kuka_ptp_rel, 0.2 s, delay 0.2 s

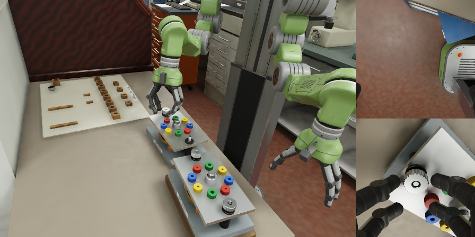R joints -29 -19 77 56 133 130 42, 472 25 97, 16 10 -98, -51 86 0, 33, tips 18 -24 147, 18 25 147, -18 23 146, -18 -23 146. L joints 44 -21 73 63 117 152 163, 358 467 72, 0 0 -100, 0 -100 0, 126, tips 18 74 147, 18 -74 147, -18 -74 147, -18 74 147. Torso joints 760. Base. Camera 914 590 520, -57 -63 -53, -77 64 7

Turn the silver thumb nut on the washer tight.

R: PTP_REL {A1 1.18, A2 1.28, A3 3.38, A4 -7.00, A5 1.96, A6 2.22, A7 -27.15}
